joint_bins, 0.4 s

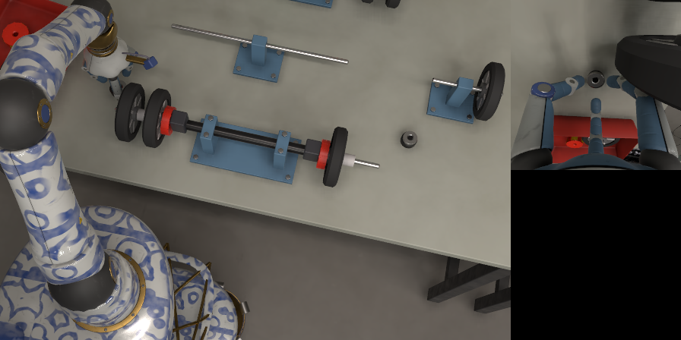R joints -26 27 -19 106 13 51 -149, 489 86 51, -3 3 -100, -85 52 4, 39, tips 0 -28 147, 24 14 147, -24 14 146. Torso joints 441. Base. Camera -40 -314 1293, 30 6 -95, 19 -98 0

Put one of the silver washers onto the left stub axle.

132 136 131 130 131 120 125 72 128 128 128 128 128 128 128 128 128 128 128 128 128
